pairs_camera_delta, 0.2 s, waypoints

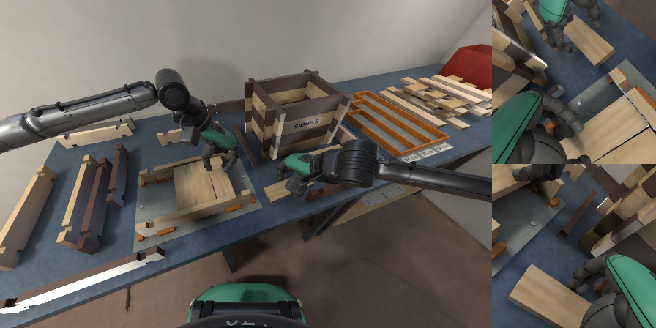R 125 59 476, 1 65 76, -40 -69 60, 53, tips 15 12 125, 24 81 126, 6 80 126, -10 40 66, -21 40 59. L -78 7 457, -25 69 68, -91 7 -41, 28, tips 15 -25 125, 23 -68 125, 6 -68 125, -10 -40 67, -21 -39 60. Base. Head 0 41. Camera 421, 0 -65 -76

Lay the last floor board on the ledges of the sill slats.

R: position x=+0 y=+3 z=+3 rotation rx=+0.7 ry=-0.5 rz=+0.0 grip=-14 thumb thumb_x=+0 thumb_y=+5 thumb_z=+0 index index_x=+0 index_y=-8 index_z=+0 middle middle_x=+0 middle_y=-8 middle_z=+0 ring ring_x=+0 ring_y=+0 ring_z=-1 little little_x=+0 little_y=+0 little_z=-1 | L: position x=+1 y=+0 z=+1 rotation rx=+0.3 ry=+0.4 rz=-0.2 grip=+1 thumb thumb_x=+0 thumb_y=+1 thumb_z=+0 index index_x=+0 index_y=+0 index_z=+0 middle middle_x=+0 middle_y=+0 middle_z=+0 ring ring_x=+0 ring_y=+0 ring_z=-1 little little_x=-1 little_y=+0 little_z=+0 | base forward=+0 left=+0 turn_left=+0.0 | head pan=-0.1 tilt=-0.1
